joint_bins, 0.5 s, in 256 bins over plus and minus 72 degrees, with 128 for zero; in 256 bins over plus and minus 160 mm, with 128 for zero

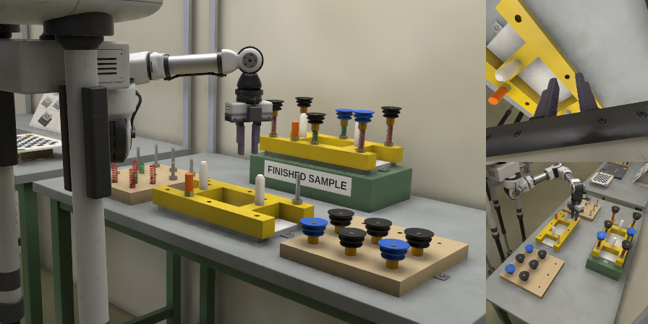R joints -62 103 80 107 74 95 66, 705 52 121, 0 0 -100, 92 -40 0, 26. Torso joints 617. Base. Camera -397 -976 407, 71 67 -21, 69 -72 2

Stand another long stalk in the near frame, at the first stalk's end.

114 125 129 111 133 132 159 61 128 128 128 128
